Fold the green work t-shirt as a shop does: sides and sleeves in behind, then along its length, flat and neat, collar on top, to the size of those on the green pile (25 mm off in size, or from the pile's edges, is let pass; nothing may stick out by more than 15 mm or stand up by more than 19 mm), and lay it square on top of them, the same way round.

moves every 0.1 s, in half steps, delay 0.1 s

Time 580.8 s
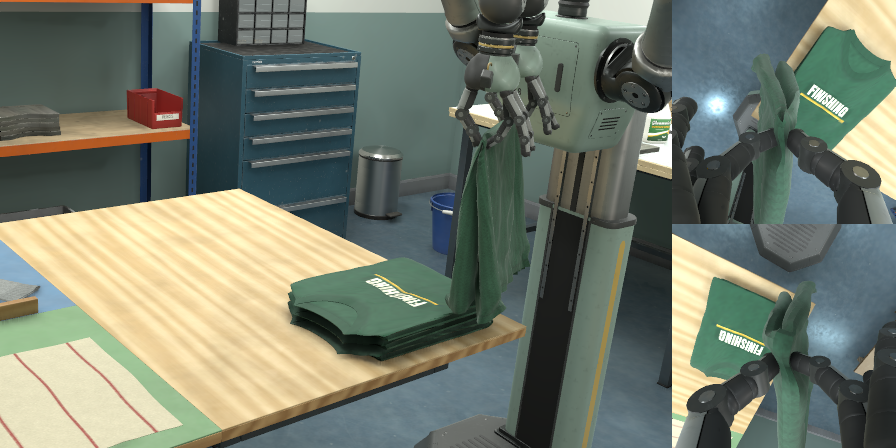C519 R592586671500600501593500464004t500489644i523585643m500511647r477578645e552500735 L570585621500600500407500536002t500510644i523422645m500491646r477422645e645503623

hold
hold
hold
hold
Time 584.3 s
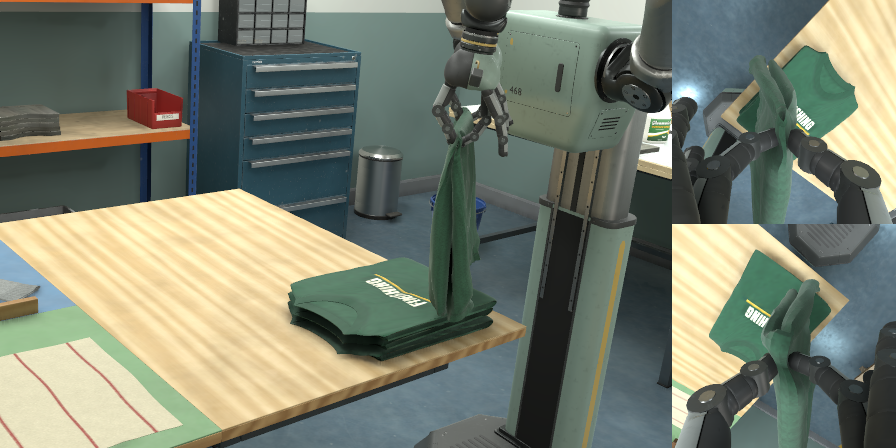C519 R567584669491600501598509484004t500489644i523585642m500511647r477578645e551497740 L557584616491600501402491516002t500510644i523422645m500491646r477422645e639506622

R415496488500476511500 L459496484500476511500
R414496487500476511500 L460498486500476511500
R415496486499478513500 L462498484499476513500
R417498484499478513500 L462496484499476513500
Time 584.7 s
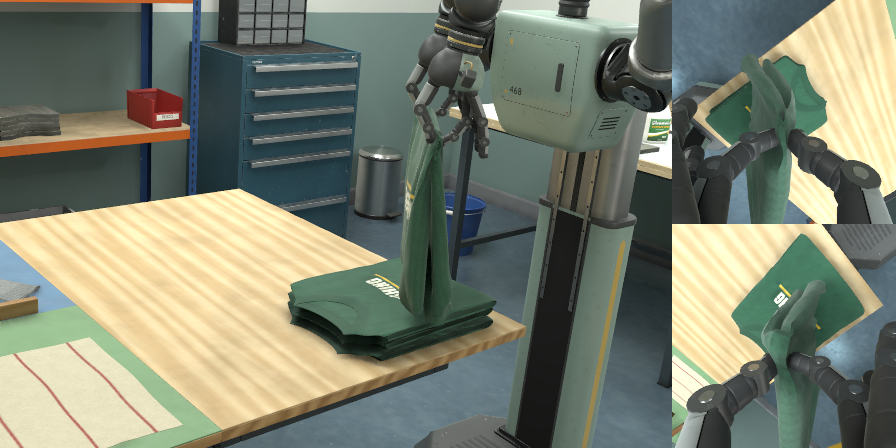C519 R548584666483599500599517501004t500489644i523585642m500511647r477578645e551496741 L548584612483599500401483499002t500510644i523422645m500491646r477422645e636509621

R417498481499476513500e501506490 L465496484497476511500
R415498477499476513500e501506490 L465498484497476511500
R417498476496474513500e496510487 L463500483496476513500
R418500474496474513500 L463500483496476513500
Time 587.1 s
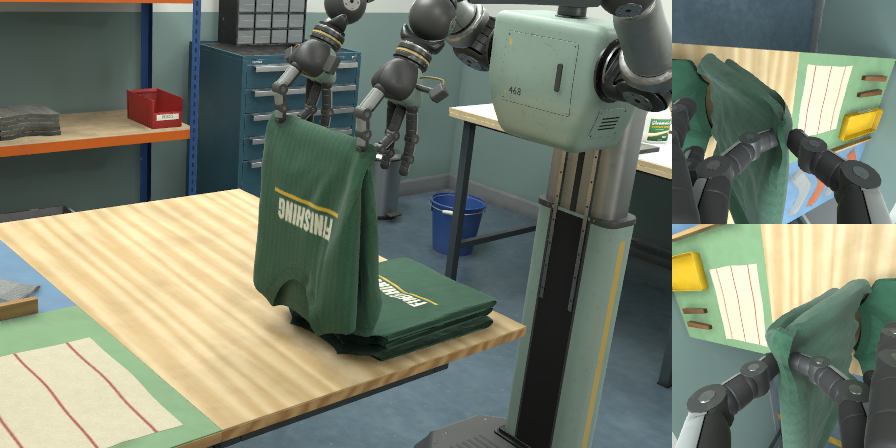C519 R484586640461587469568550554004t500489644i523585642m500510646r477578645e535514735 L519586597461587468432450446002t500510644i523422645m500491646r477422645e622517622

hold
hold
hold
hold
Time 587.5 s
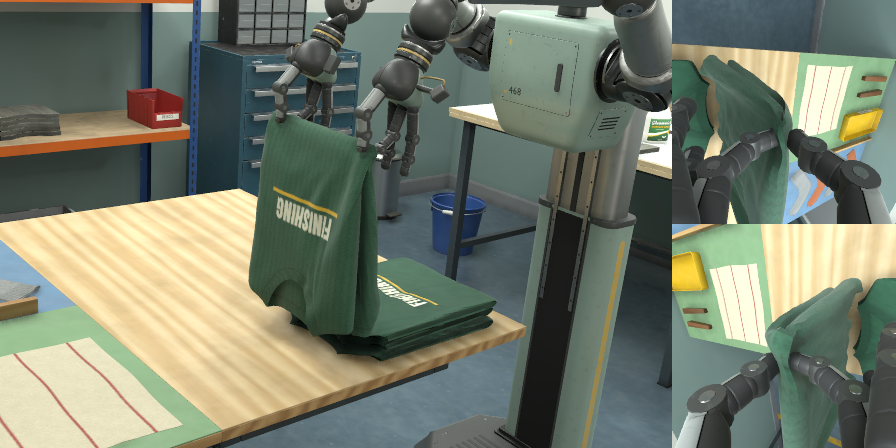C519 R484586640461587469568550554004t500489644i523586642m500510646r477578645e535514735 L519586597461587468432450446002t500510644i523422645m500491646r477422645e622517622

hold
R503498503500498500500
hold
R501498504
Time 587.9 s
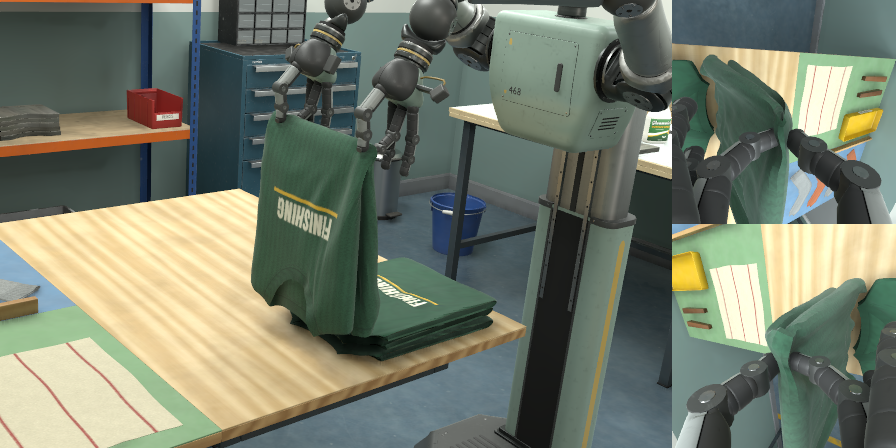C519 R484586640461587469568550554004t500489644i523586642m500510646r477578645e535514735 L519586597461587468432450446002t500510644i523422645m500491646r477422645e622517622

hold
hold
hold
hold
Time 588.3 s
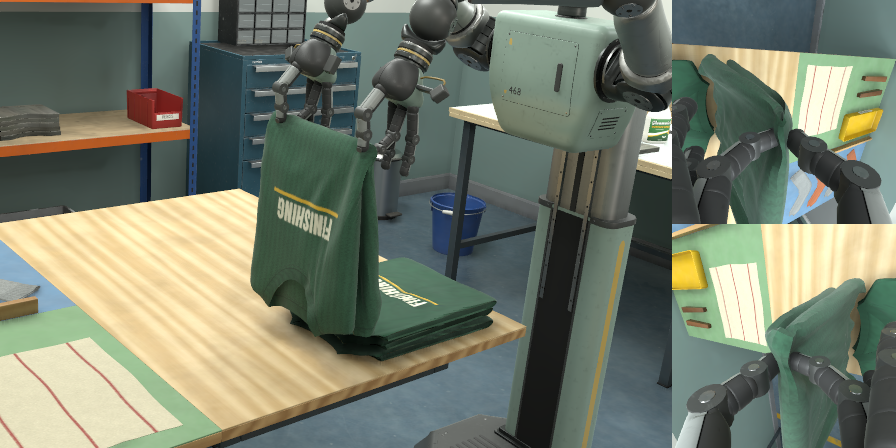C519 R484586640461587469567550554004t500489644i523586642m500510646r477578645e535514735 L519586597461587468432450446002t500510644i523422645m500491646r477422645e622517622

hold
hold
hold
R503500506 L504500504
R506504509499500501500 L507502507501500501500
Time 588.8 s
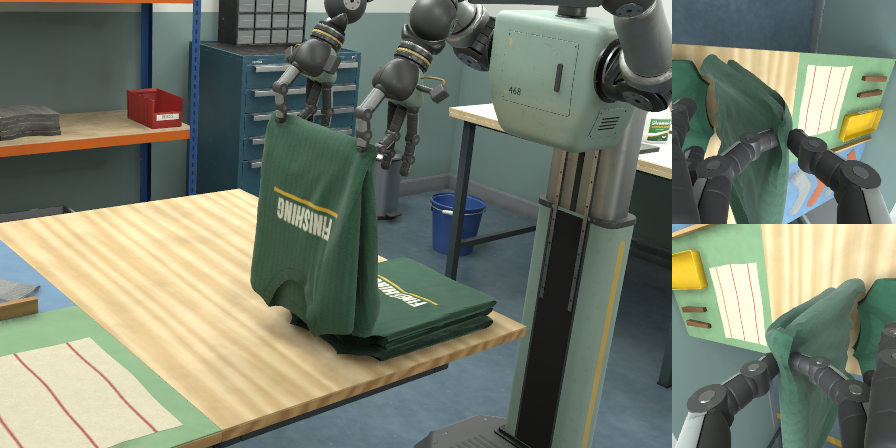C519 R484586640461587469567550554004t500489644i523586642m500510646r477578645e535514735 L519586597461587468432450446002t500510644i523422645m500491646r477422645e622517622

R510510513 L511508511
R515514516 L515514516
R520520520 L520520520
R521524524 L523524523
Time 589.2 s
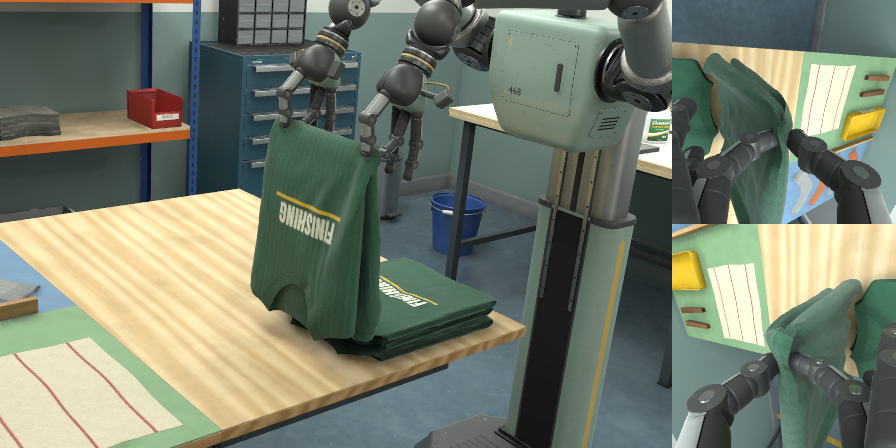C519 R487589642461586468567550554003t500489644i523586642m500510646r477578645e534514737 L521589599461587469433450446002t500510644i523422645m500491646r477422645e624518620

R525528528499500501500 L525530526499500501500e511504492
R528532528 L527534530
R531536531 L531534531
R531538531499498501500 L532536530499500501500
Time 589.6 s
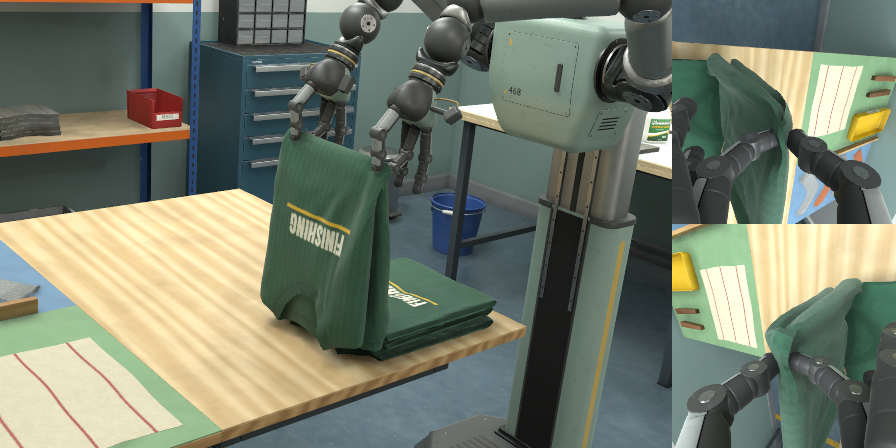C519 R492596648460586468567551554003t500489644i523586642m500510646r477578645e531514742 L527596605460586468433449446002t500510644i523422645m500491646r477422645e628518618

R534542531 L535540530
R534540531 L534540531
R535542530 L534540531
R532540530 L534540528
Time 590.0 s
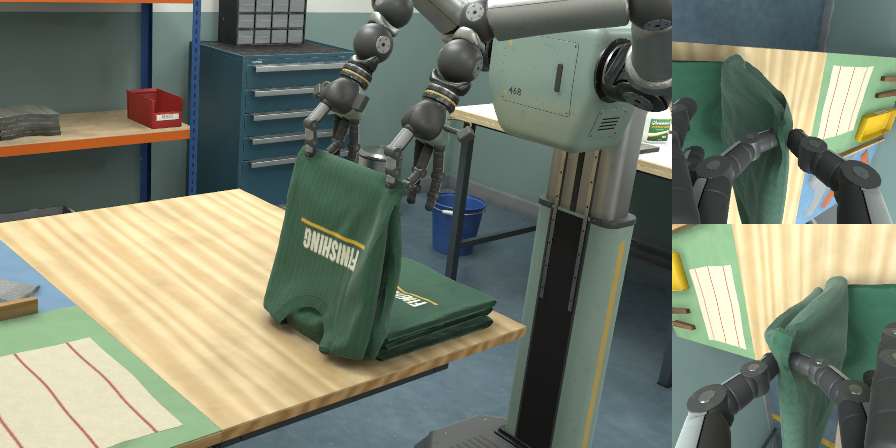C519 R499606654460585467566552554003t500489644i523586642m500510646r477578645e527515747 L534606611459586468433448446002t500510644i523422645m500491646r477422645e631521614

R534540531e494506500 L534540528
R535540530 L534540528
R535542530499500501500 L535542530499500501500
R534540528 L535540530
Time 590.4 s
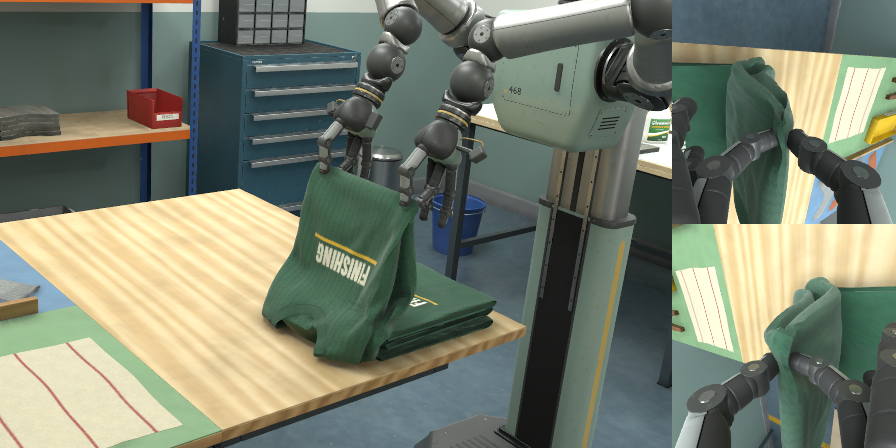C519 R507615660460585467566552554003t500489644i523586642m500510646r477578645e526516748 L541615617459585468433448446002t500510644i523422645m500491646r477422645e633524612

R534540528 L532540530e496512496
R534540528 L532540530e493510499
R535542530 L534542531
R534540531500500503500 L535540530499500501500
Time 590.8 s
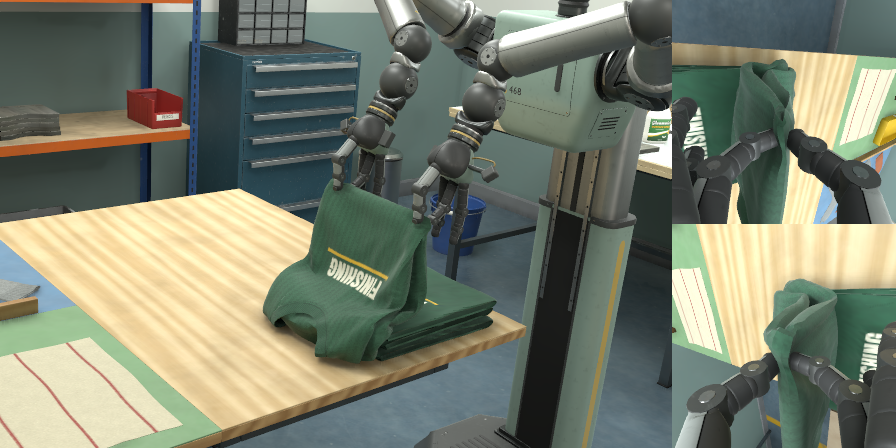C519 R514624666459585466566553553003t500489644i523586642m500510646r477578645e524519747 L549624623459585468434448447002t500510644i523422645m500491646r477422645e633527611

R534540531 L537540528
R535540530499500501500 L537540528499500501500
R534542528e500518480 L534540528
R534542528499500501500 L532540530499500501500
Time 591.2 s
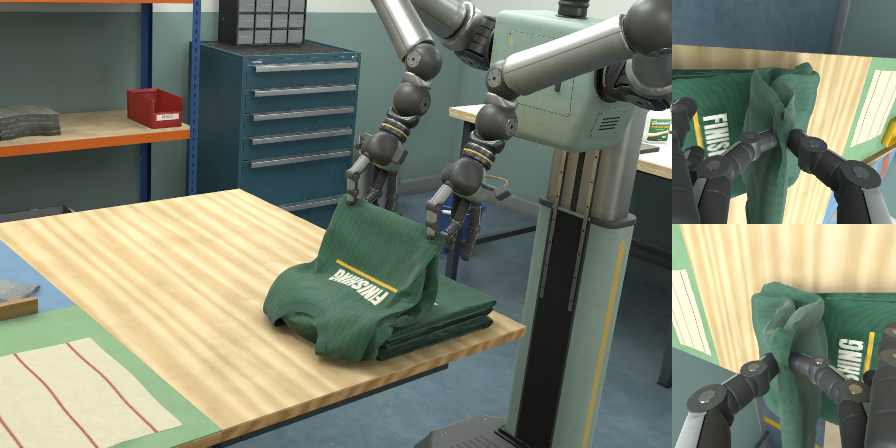C519 R521634672458584466566554553003t500489644i523586642m500510646r477578645e523523745 L556634629458584467434446447002t500510644i523422645m500491646r477422645e631531609

R534540528 L535542530e483538494
R535542530499500501500 L535542530499500501500e483548491
R535538530497500503500 L534540528497500503500e477544497
R535540530e494544477 L535540530
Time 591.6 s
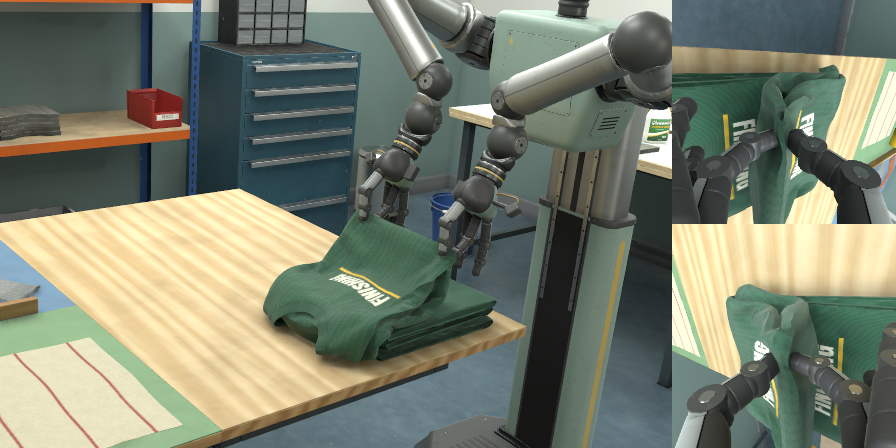C519 R529643678457583465565555552003t500489644i523586642m500510646r477578645e524528740 L563643635457584466435445448002t500510644i523422645m500491646r477422645e628538608

R535540530500498503500e487558482 L535540530499500501500
R535540530 L534538531497500503500
R537540531497500503500 L537538531
R535536530 L535536530
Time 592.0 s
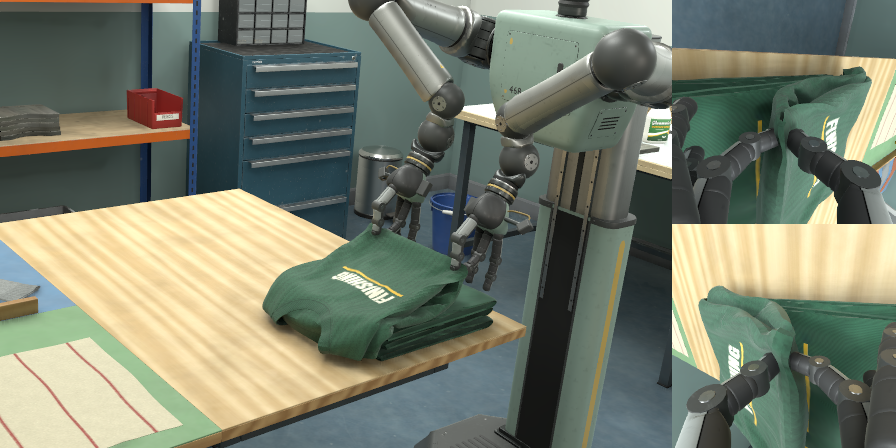C519 R536652684456582464564557552003t500489644i523586642m500510646r477578645e523538734 L571652641455582465436443449002t500510644i523422645m500491646r477422645e621545610

R537534528499500501500 L535536530499498501500
R534530526 L534532528e449532528
R530530527499500501500 L530526527499500501500e449518534
R527528524 L527524524e449520534
